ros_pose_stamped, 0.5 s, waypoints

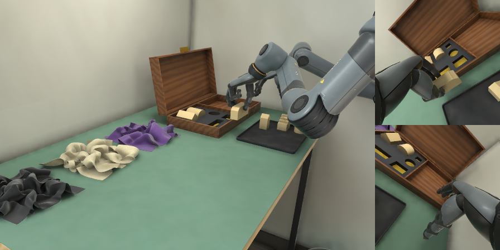R 497 -223 877, 0 0 -100, 100 0 0, 96, tips 17 -13 122, 29 106 124, 6 107 125, -18 107 121. L 517 55 891, -1 -1 -100, -100 -1 1, 23, tips 17 -25 123, 25 -64 125, 6 -64 125, -13 -42 56. Base. Camera 73 1123 1224, 50 -80 -34, -84 -54 4
right_pose: {position: {x: 0.4974, y: -0.2235, z: 0.8769}, orientation: {x: -0.707, y: -0.707, z: 0.000, w: 0.000}}
right_gripper: {position: 0.0960}
right_thumb: {thumb_x: 0.0168, thumb_y: -0.0127, thumb_z: 0.1219}
right_index: {index_x: 0.0291, index_y: 0.1059, index_z: 0.1235}
right_middle: {middle_x: 0.0056, middle_y: 0.1070, middle_z: 0.1246}
right_ring: {ring_x: -0.0180, ring_y: 0.1068, ring_z: 0.1211}
left_pose: {position: {x: 0.5167, y: 0.0546, z: 0.8913}, orientation: {x: 0.712, y: -0.702, z: -0.001, w: 0.006}}
left_gripper: {position: 0.0229}
left_thumb: {thumb_x: 0.0166, thumb_y: -0.0247, thumb_z: 0.1234}
left_index: {index_x: 0.0250, index_y: -0.0640, index_z: 0.1251}
left_middle: {middle_x: 0.0056, middle_y: -0.0641, middle_z: 0.1248}
left_ring: {ring_x: -0.0135, ring_y: -0.0421, ring_z: 0.0563}
base: {forward: 0.0000, left: 0.0000, turn_left: 0.000}

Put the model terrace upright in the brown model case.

right_pose: {position: {x: 0.4975, y: -0.2237, z: 0.8776}, orientation: {x: -0.707, y: -0.707, z: 0.000, w: 0.000}}
left_pose: {position: {x: 0.5961, y: 0.0699, z: 0.8863}, orientation: {x: 0.714, y: -0.700, z: 0.000, w: 0.003}}
left_gripper: {position: 0.0085}
left_thumb: {thumb_x: 0.0177, thumb_y: -0.0405, thumb_z: 0.1194}
left_index: {index_x: 0.0241, index_y: -0.0554, index_z: 0.1227}
left_middle: {middle_x: 0.0056, middle_y: -0.0566, middle_z: 0.1222}
left_ring: {ring_x: -0.0134, ring_y: -0.0422, ring_z: 0.0562}
